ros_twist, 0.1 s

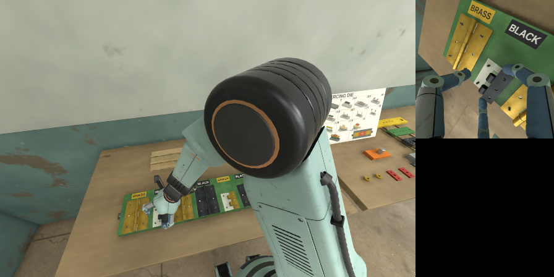R 285 343 913, 0 49 -87, -1 -87 -49, 71, tips 0 -37 145, 43 20 146, -43 20 146. Base. Head -12 46. Camera 51 194 1538, 68 -14 -72, -20 -98 0

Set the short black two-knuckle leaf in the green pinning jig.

twist: {linear: {x: -0.010, y: 0.001, z: -0.023}, angular: {x: -0.09, y: 0.02, z: 0.00}}
gripper: {position: 0.057}
thumb: {thumb_x: 0.000, thumb_y: 0.000, thumb_z: 0.000}
index: {index_x: 0.000, index_y: 0.000, index_z: 0.000}
middle: {middle_x: 0.000, middle_y: 0.000, middle_z: 0.000}
cmd_vel: {linear: {x: 0.000, y: 0.000}, angular: {z: 0.00}}
head: {pan: 0.00, tilt: 0.00}
